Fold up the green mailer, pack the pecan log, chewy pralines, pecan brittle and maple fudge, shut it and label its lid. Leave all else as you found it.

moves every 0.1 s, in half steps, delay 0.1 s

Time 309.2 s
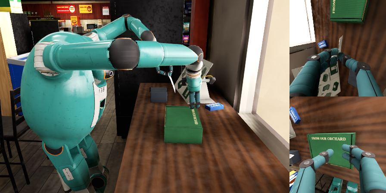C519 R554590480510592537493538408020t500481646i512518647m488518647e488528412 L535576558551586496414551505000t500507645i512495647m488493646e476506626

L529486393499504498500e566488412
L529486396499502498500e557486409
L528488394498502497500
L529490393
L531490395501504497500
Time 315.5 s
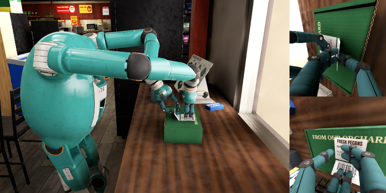C519 R552609505504591541492541409018t500481646i512516646m488516646e496539431 L537609500555584495417555507000t500508645i512495647m488494646e507525569

Ri500511503m500511503
R498514497i500511503m500511503
Ri500512503m500512503
Lt500496498i500504498m500503498
Lt500499500i500501500m500501500
R498514494i500512503 Lt500502500i500498500m500498500
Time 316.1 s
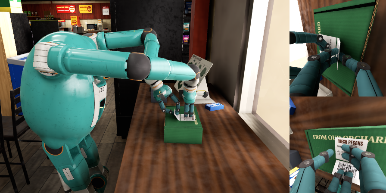C519 R552609505504591541492541409019t500481646i512517646m488517647e496539431 L537609500555584495417555507000t500508645i512495647m488494646e507525569

Rm500512503 Lt500503500i500497500m500497500
R498512494 Lt500504500i500496500m500496500
Ri500512503 Lt500507500i500491500m500493500
Lt500507500
Ri500512503 L502500499t500506500
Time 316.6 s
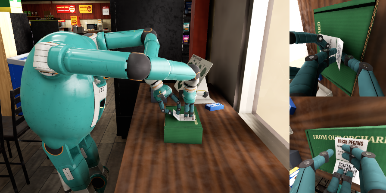C519 R552609505504591541492541409020t500481646i512518646m488518647e496539431 L537609500555584495417555507009t500515646i512489647m488488646e507525569

Rm500512502 Lt500504499i500498500m500498501
Ri500512503
hold
Ri500512503 Lt500499500
hold
hold
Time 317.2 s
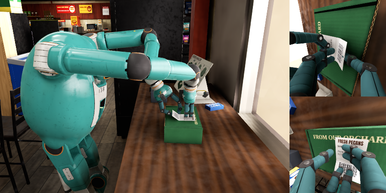C519 R552609505504591541492541409021t500481646i512518647m488519646e496539431 L538609500555584495417555507017t500520645i512485647m488485647e507525569

Rm500510503 Lt500499500
L490498499t500503500i500496500m500496500
L474494501t500504500
Rm500509503 L458492502t500508499i500492500m500492500
L449492503t500508499i500494500m500494500
